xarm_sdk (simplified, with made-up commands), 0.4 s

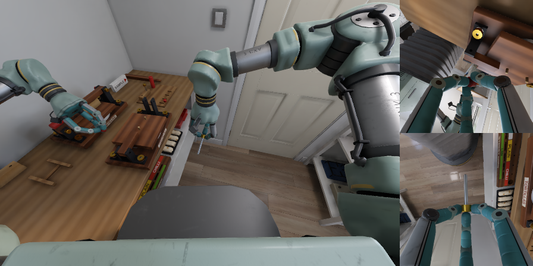R 425 -20 159, 0 0 -100, 80 60 -1, 8, tips 0 -17 146, 15 9 146, -2 0 139. L 426 365 185, -33 -62 -72, 68 37 -63, 9, tips 0 18 146, 2 -2 139, -15 -8 146. Base. Camera 99 3 552, 64 -1 -77, -1 -100 0
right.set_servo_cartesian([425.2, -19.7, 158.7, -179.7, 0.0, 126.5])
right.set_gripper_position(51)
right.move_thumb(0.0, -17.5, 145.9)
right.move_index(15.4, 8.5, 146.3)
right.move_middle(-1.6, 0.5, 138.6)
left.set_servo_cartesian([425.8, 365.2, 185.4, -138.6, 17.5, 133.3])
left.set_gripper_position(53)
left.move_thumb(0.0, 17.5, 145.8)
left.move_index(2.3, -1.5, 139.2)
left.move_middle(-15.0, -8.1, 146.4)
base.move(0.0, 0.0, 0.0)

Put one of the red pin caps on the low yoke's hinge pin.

right.set_servo_cartesian([426.2, -20.7, 158.5, -179.7, -0.1, 126.5])
right.set_gripper_position(0)
right.move_thumb(0.0, -6.5, 140.2)
right.move_index(5.1, -5.4, 139.1)
right.move_middle(-0.6, 0.1, 138.1)
left.set_servo_cartesian([426.7, 364.1, 185.4, -138.6, 17.4, 133.3])
left.set_gripper_position(0)
left.move_thumb(0.0, 4.7, 139.7)
left.move_index(1.9, -1.7, 139.1)
left.move_middle(-3.6, 6.9, 138.1)
base.move(-18.7, 5.4, 0.0)
